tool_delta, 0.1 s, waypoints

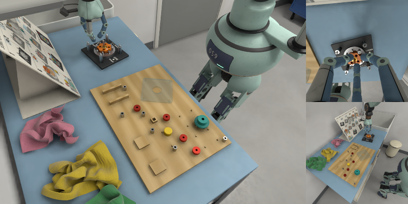R -199 514 750, -1 100 0, 3 0 100, 21, tips 0 -18 146, 16 9 146, -16 9 146. Base. Camera 606, 4 77 64, 100 -6 0

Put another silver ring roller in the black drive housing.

R467421500500499491501t500500500i500500500m501500500 B500500500
